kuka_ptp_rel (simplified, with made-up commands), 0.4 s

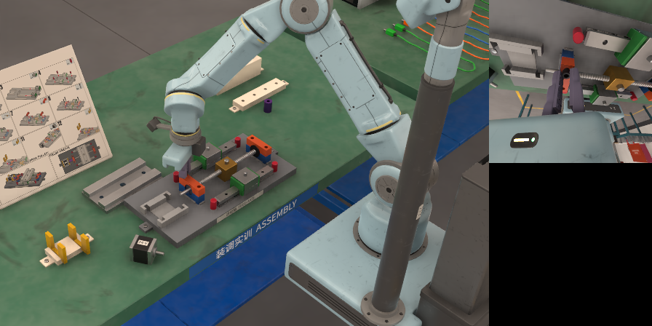R joints -7 37 33 109 -42 49 -161, 476 242 81, 0 0 -100, 40 -92 0, 11. Torso joints 525. Base. Camera -554 1141 1217, 53 -56 -63, -70 -71 4

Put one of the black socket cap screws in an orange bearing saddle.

PTP_REL {A1 -3.36, A2 -1.53, A3 -4.88, A4 0.78, A5 4.91, A6 -2.57, A7 19.76}
GRIP(0.3)
